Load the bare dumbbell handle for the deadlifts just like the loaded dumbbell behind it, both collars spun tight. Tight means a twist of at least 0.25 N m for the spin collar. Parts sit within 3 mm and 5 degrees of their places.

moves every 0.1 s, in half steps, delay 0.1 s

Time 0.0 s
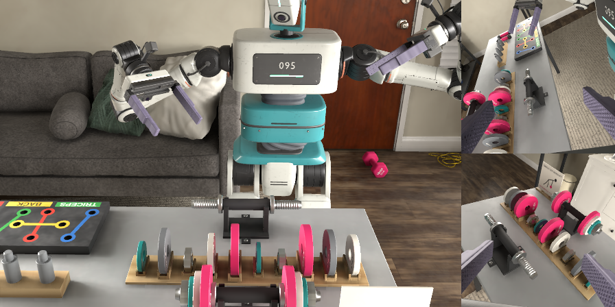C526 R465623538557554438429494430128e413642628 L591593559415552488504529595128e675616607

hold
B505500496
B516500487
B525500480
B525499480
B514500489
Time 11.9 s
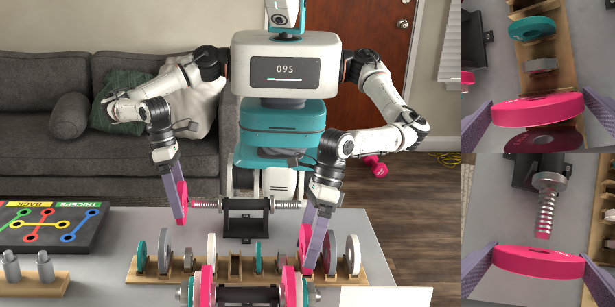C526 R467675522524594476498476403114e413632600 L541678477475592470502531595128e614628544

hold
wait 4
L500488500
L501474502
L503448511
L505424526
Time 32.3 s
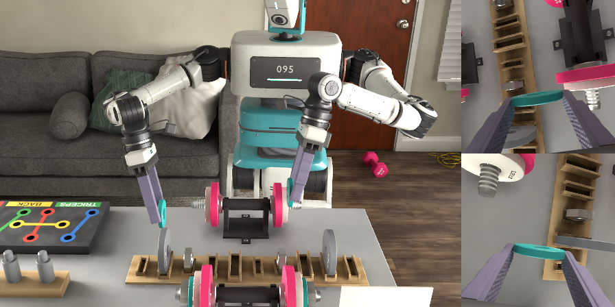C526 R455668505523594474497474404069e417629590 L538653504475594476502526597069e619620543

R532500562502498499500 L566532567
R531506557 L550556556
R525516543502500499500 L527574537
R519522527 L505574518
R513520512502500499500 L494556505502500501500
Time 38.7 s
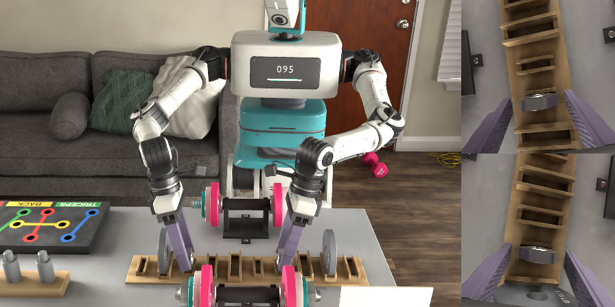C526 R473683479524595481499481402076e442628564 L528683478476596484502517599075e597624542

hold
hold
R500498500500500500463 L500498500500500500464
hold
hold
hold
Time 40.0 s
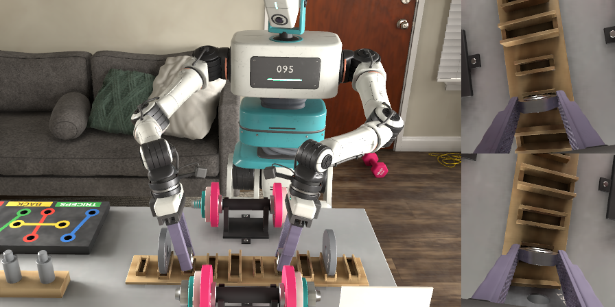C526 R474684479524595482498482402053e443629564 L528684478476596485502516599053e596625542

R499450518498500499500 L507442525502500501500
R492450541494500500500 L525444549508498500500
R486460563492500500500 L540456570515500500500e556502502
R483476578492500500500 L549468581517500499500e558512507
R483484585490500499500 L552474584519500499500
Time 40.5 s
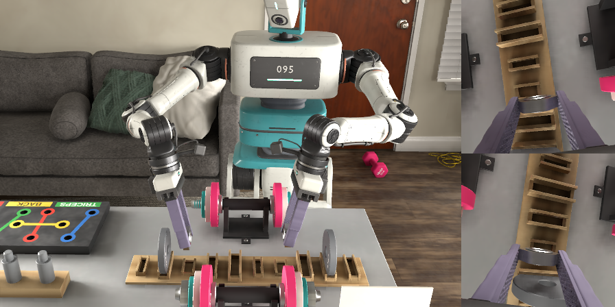C526 R472672487523595477498477403053e434629571 L532671487475596489502512599053e606622541

R481488586490500499500 L554476585521500500500
R481488586490498499500 L554476587521500498500
R483490585490498499500 L551482588521500498500
R484494583490500499500 L548494585521502500500e559498518
R490506570490500499500 L532522568521502500500e544502515
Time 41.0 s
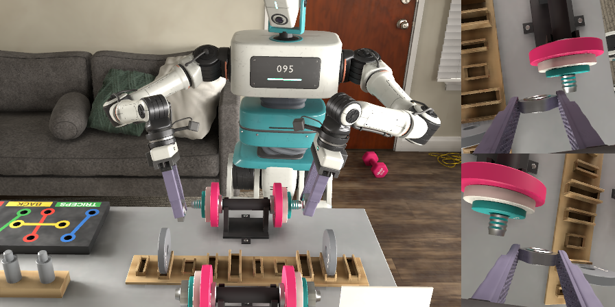C526 R467669510523591467499466406053e415631594 L546664511476597505501495600053e622625545

R495518553490500499500 L516544546519500499500
R500522529492500500500 L501544523513500500500
R505518512 L498528508506500500500
R505510504498498499500 L499514502
hold
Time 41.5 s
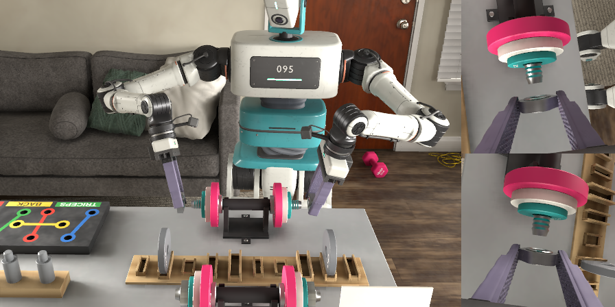C526 R466672522523588459498458409053e408628610 L551672521476596518502482598053e628628548

hold
hold
R507500498500502500500 L490500499
R515498498 L481500501
R521498500 L477500501
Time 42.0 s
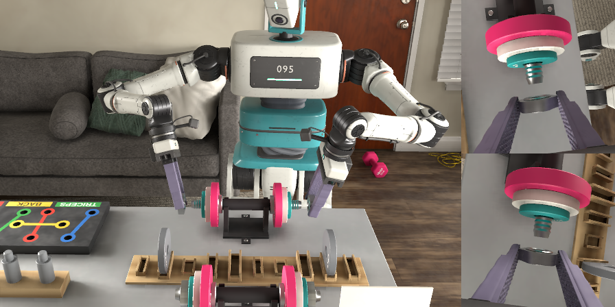C526 R467673522524588459498458409053e408628610 L550673521476595518502482598053e627628548

R523498500 L477498501498500499500
R519500499 L481498501
R511500499 L487500500
R506500500502500501500 L494500500495500503500
R502498501506502500500 L496500499489500503500
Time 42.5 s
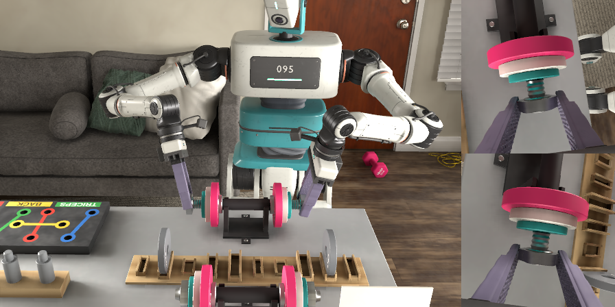C526 R471673522523588459498458409053e410630607 L545673522477596517502483598052e623628546

R502500501513500500500 L496500499480500503500
R502500501517500499500 L496500499475500501500
R502500501521500498500 L496500499470500502500
R502500501525500499500 L497500497466500502500
R502500501527500500500 L497500497466500502500
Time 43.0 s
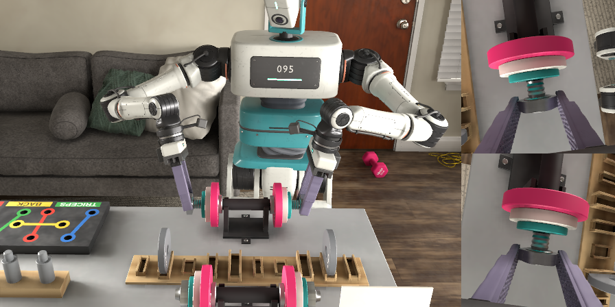C526 R472673522523593471498471404053e413632599 L545673521476597498502503600052e628628548

R502500501528500498500 L497500497468500503500
R502500501525500499500 L497500497468500503500
R502498501525500499500 L495500496466500502500
R502498501523500499500 L497500497468500501500
R504498501520500497500 L496500499472500502500
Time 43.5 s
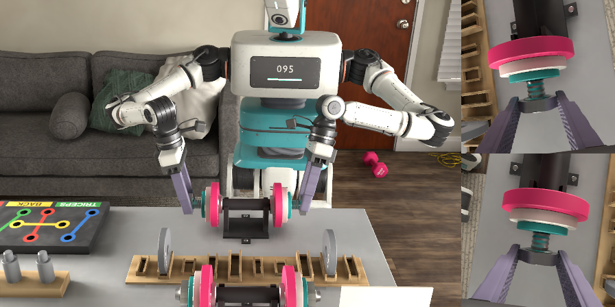C526 R472673523524597496498496400053e420632587 L545673521476591467502535594052e634629551

R502498501513500500500e510486480 L496500499479500502500
R502498501509500498500 L496500499487500502500
R498498499e497486497 L500500500
R494498500e491484502 L504500499
Re493488504
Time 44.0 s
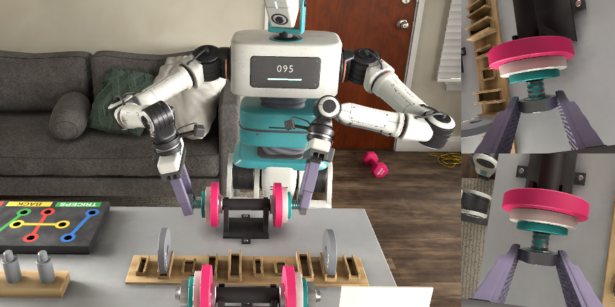C526 R472673523524597508498509400053e423629582 L545673520475584452502550587052e635631552

R492498500
hold
hold
R492500500499500502519 L504500499500500500520
hold
hold
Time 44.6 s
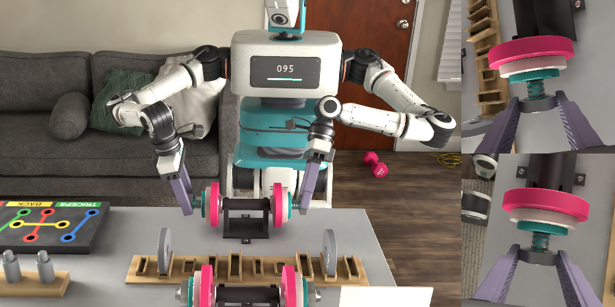C526 R472673523525597508498508400053e422628582 L545673520474584452502550587052e635631553

hold
hold
R500500500
hold
R502500501501502496500 L500500500501502502500
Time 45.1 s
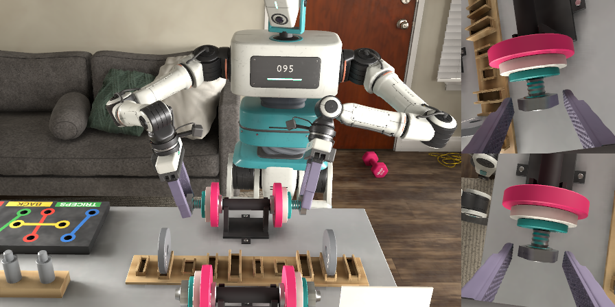C526 R471673523524597507498508400072e422627582 L545673520475584452502550587072e636631553

R504500499499502489500 L498500501504504507500
R504498499497502482500 L495500503509508517500
R504498501497502474500 L495500503512512524500
R504500501498502470500 L498500501513514527500
R504500501497502468500 L498498501514514529500
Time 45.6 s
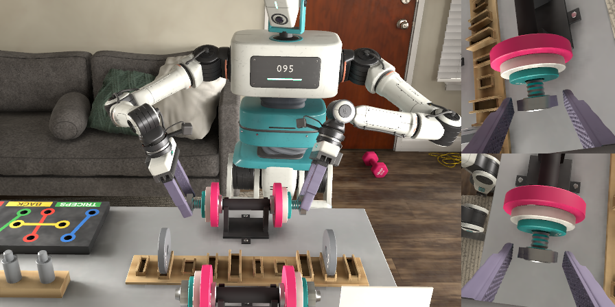C526 R472673523539592506498507400072e419629586 L544673521460582460501544590072e643632558

R502498499498502466500 L498498501516514530500
R501498498498502466500 L498498501516512530500
R502498499497502468500 L499498502516510532500
R502498501495502467500 L499498502516510532500
R502498501495502467500 L500498500514510531500
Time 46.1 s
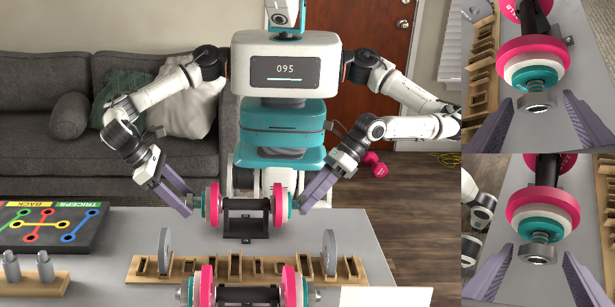C526 R472672523566575503498505400072e416633593 L544672521434572478501530595072e655632568

R500498500498502466500 L500498500514510531500
R501498498498502466500 L499498502516508532500
R500498500497502468500 L499498502516506532500
R500498500497500468500 L500498500515506534500
R500498500497500468500 L500498500515506534500
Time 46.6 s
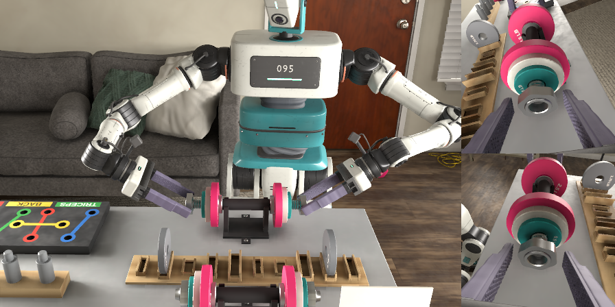C526 R472671523586551499497503400072e417639598 L544672521414551492501517599072e658637576

R502498501497502468500 L499498502514504531500
R502498501497500468500 L498496501514504531500
R500498500497500468500 L499498502514502531500
R500500500496500472500 L500500500514502529500
R499500502497500480500 L500498500510500522500
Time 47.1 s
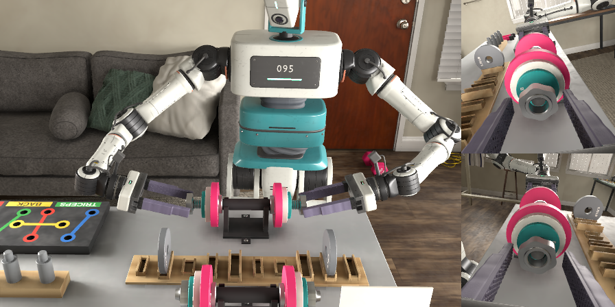C526 R472671522597523498497501400072e421646597 L544671521403523500501504600072e655648581

R500498500496500486494 L500498500513498514494
R500498500481496494500 L500500500542494506500
R500500500465494500500 L500502500575490499500
R501500498456494502500 L500500500590488498500
R500500500456494502500 L500498500592488498500
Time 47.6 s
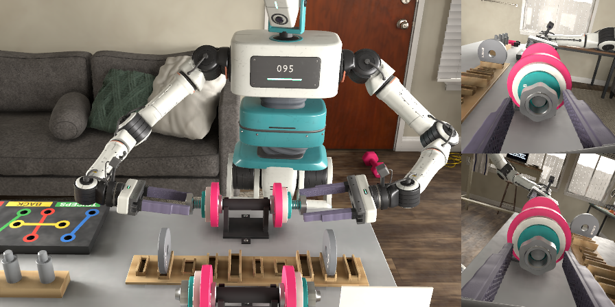C526 R472671523599514498500482402072e424649596 L544671521401514501496463593066e653651582

R500502500456494502500 L500500500592488498500e513472485
R500502500456494502500 L502500501592486498500
R500500500456494502500 L500500500593486496500
R500498500454494501500 L499500502593488496500
R500500500454492501500 L500500500592488498500
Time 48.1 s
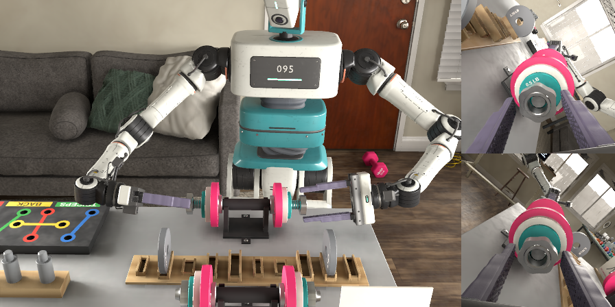C526 R472671522599514497506442418066e425651596 L544671521401514502487405529066e656644578

R500500500456492502500 L500502500592486498500
R500500500456494502500 L500500500592486498500
R500500500456494502500 L500498500592488498500
R500500500454494501500 L500500500592488498500
R500500500458494502500 L500502500586488498500
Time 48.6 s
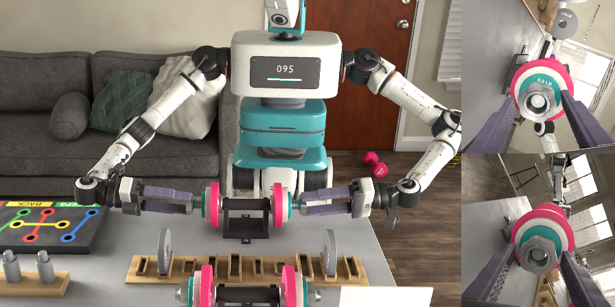C526 R472671522599514498511414451066e427652595 L544671521401514502487418444066e657639575

R502500501475496501500 L500500500553492497500
L500500500519498499500
hold
hold
R500500500502500501479 L500498500496500499479
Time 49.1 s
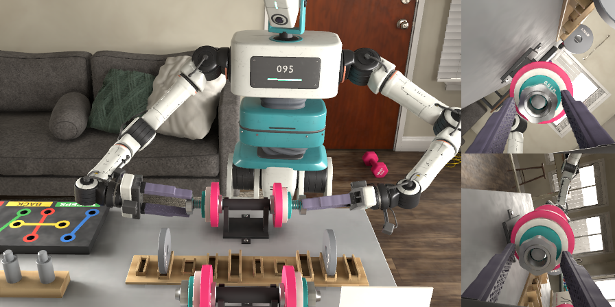C526 R472671522599514498512407465066e427653595 L544671521401514502490441420066e657637574

R500500500504502501500 L500500500494500498500
R500500500506502500500 L500500500494502500500
R500502500513502500500 L500500500487502500500
R500502500549506498500 L500500500452506500500
R500500500586512498500 L500500500414512502500
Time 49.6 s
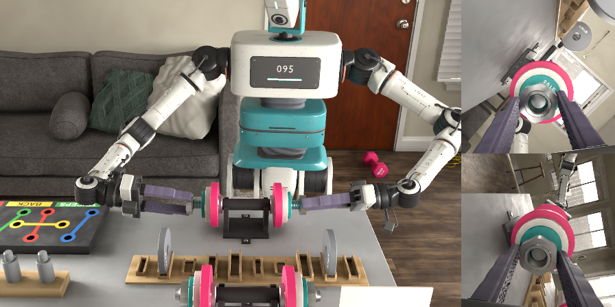C526 R472671523599514497511411456054e427652596 L544671521401514501489433427054e657637574

R502500499603514497500 L498500499396516500500
R502500499607516496500 L498500499392518499500
R502500499607516496500 L498500499392516499500e494514505
R502500499607516498500 L498500499394514500500
R501500498607516498500 L498500499394514500500
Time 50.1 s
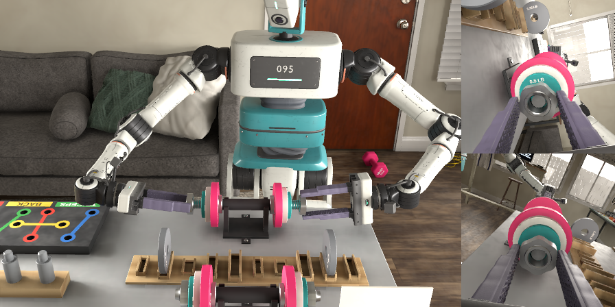C526 R473671523599514498500487401053e425649596 L544671521401513502487402517054e656643577

R501500498607518498500 L498500499393514502500
R501500498607518498500 L498500499393516504500
R501500498607518498504 L498500499393516504500
R501500498606518500500 L496500501395516502500
R499500498606520502500 L496502501395514502500
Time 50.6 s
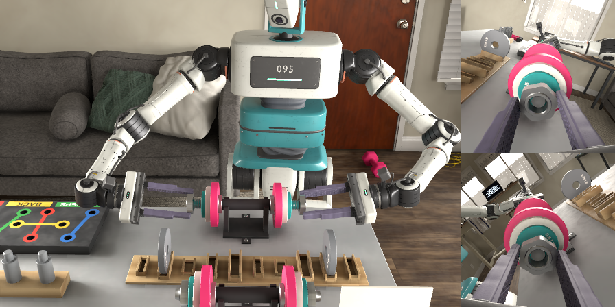C526 R473671523599513500490577437053e423646594 L544671521401514501496463593053e654649581

R499500498608518503500 L498502501393516504500
R499500498608516501500 L498500499393516504500e485522510
R499500498606516500500 L498500499395516502504
R499500498606516500500 L500500500393518502500
R499500498606516500500 L500500500392518499500
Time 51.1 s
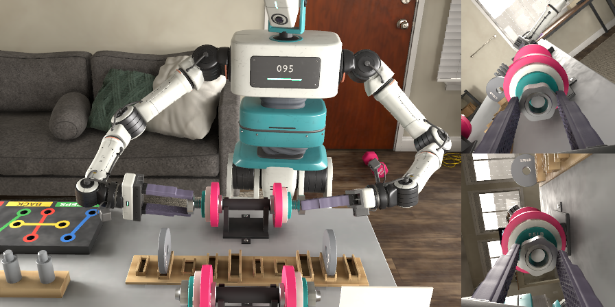C526 R473671523599513499488594533053e421643595 L543671521401513500507559581052e650656585

R501500498600514500512 L500500500401516498512
R499500498561510499500 L500500500440512499500
R499500498517504499500 L498500501484506499500
R500502500498500501500 L500500500502500499500
R501502502487498500500 L499500502513498498500
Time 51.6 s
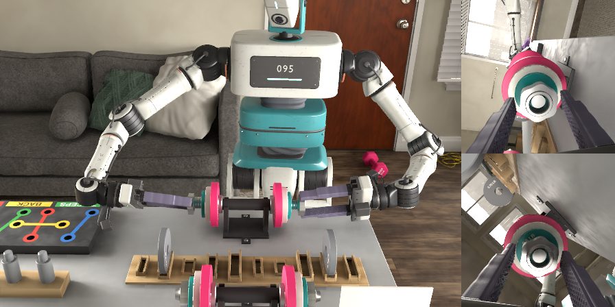C526 R473671522599513498493561579065e420641594 L543671521401513501513592536065e646661586

R501502502451494502500 L499502502549494498500
R500502500413488504500 L500500500588488499500
R500498500397484503500 L501500498605486498500e521474485
R500500500393484502500e504508501 L500500500607486498500
R500500500393486502500 L500500500607484498500
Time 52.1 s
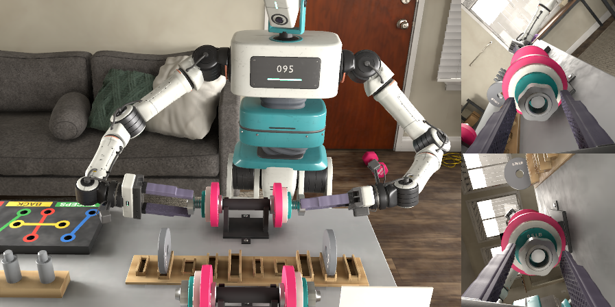C526 R473671523599514498487596525065e420643595 L543671521401514502509551586065e649657584

R500500500393486504500 L500498500605484498500
R500500500393484504500 L502500501605486498500
R500500500393484504500 L500500500607486498500
R500500500395484502500 L501500498607484496500
R500500500395484502500 L500500500607484498500
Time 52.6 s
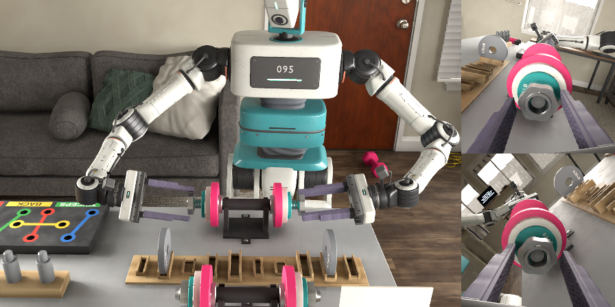C526 R473671523599515498488570430065e422646596 L543671521401514502495454589065e653650581

R500500500393486502500 L500500500607486498500
R502500501393486502500 L500500500607486498500
R500500500393484504500 L500500500605486498500e509470484
R500500500393484504500 L499500502606486496500
R500500500395486502500 L500500500607484496500
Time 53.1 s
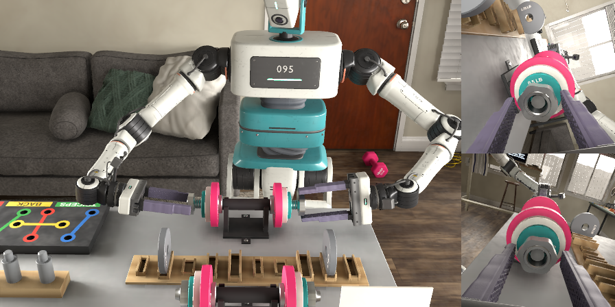C526 R473671522599514498501477403065e424649596 L543671521401514502486401507065e655644577

R500500500395486502500 L500500500607484498500
R500500500393484504500 L502500501605486498500
R502500501401486504480 L500500500599488498480
R500500500441492501500 L500500500559492499500
hold
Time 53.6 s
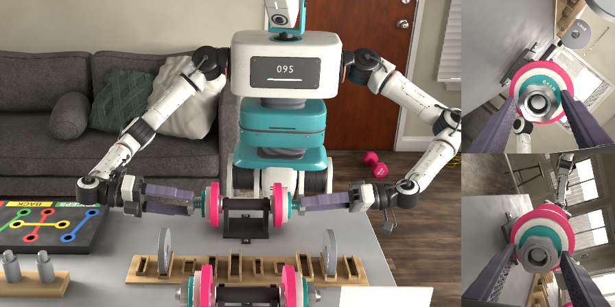C526 R473671523599514497512409461065e427653596 L543671521401514502490437423065e656638574

R501498498502500501500 L500500500498500499500
R500500500513502500500 L498500499487502500500
R500500500548506500500 L498500499450508500500
R501500498588512499500 L498500499412512501500
R502500499605516498500 L498500501396516500500
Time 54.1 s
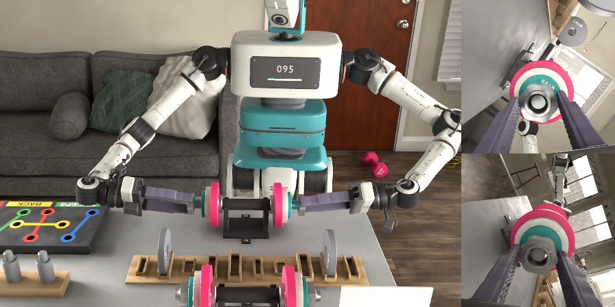C526 R473671523599514498510420441053e427652596 L543671521401514501488421439054e657638574

R502500499606516496500 L498500501392516499500
R502498499606516496500 L498500501390516499500
R501498498607516496500 L498500501390516499500e492516506
R501498498607518496504 L498500501392516499500
R501498498607518498500 L498500499392516499500
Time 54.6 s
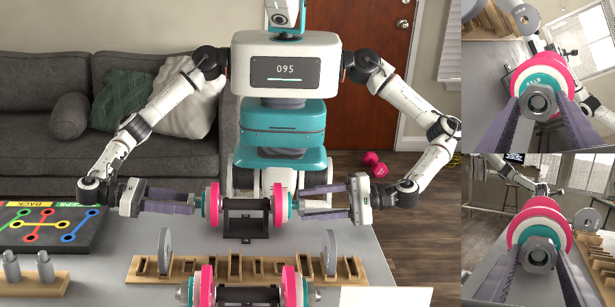C526 R473671523599514499498508400052e424649596 L543671521401513502488407536054e655645578

R501500498607518498500 L498500499393516502500
R501500496607520498500 L498500499393516504500
R499500498607520498500 L496500501393516504500
R499500498606518500500 L496500501394516504500
R499500498606518502500 L496500501394516504500e486524511
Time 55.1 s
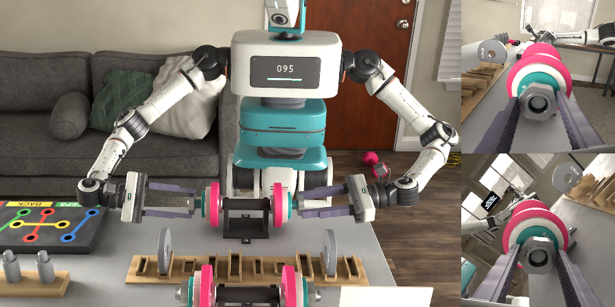C526 R474671523599513499488588454053e423646595 L543671521401515501498482598054e652651581

R499500498608516503500 L498500499393516504500
R499500498608516501500 L498500499393518502500
R499500498606516500500 L500500500393518502500
R499500498606516500500 L500500500394518500500
R499500498600516500512 L500500500400516500511
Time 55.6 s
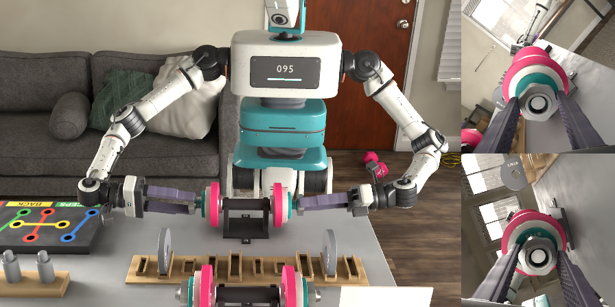C526 R474671523599513499489585552053e420642595 L542671521401512500509574567054e648658585

R499500498561510499500 L498500499438512498500
hold
L498500499497502495500
R499502502500500500500
hold
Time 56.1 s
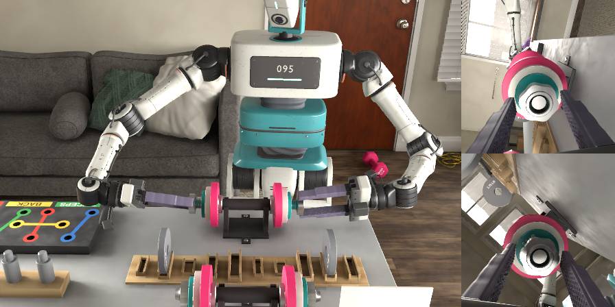C526 R474671522599514498493560580065e419641595 L542671521401513501513593534065e645661586

hold
hold
hold
R500500500460494503500 L500500500542494500500
R500500500418488503500 L500500500582488499500
R500500500403486503500 L502500501597486497500
